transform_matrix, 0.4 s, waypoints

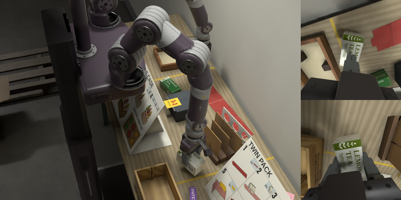R 260 -357 92, -1 0 -100, 91 41 0, 57. L 522 183 92, 0 0 -100, -45 -89 0, 0. Base. Camera -158 -1161 1316, 21 67 -71, 95 -30 0
right matrix: -0.409 0.913 -0.005 0.260 0.913 0.409 0.004 -0.357 0.006 -0.003 -1.000 0.092; gripper: 0.057
left matrix: 0.892 -0.452 -0.002 0.522 -0.452 -0.892 0.003 0.183 -0.003 -0.002 -1.000 0.092; gripper: 0.000
base: 0.000 0.000 0.000

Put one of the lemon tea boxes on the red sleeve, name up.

right matrix: -0.409 0.913 -0.005 0.260 0.913 0.409 0.004 -0.357 0.005 -0.003 -1.000 0.092; gripper: 0.054
left matrix: 0.892 -0.452 -0.002 0.522 -0.452 -0.892 0.004 0.184 -0.004 -0.003 -1.000 0.092; gripper: 0.052
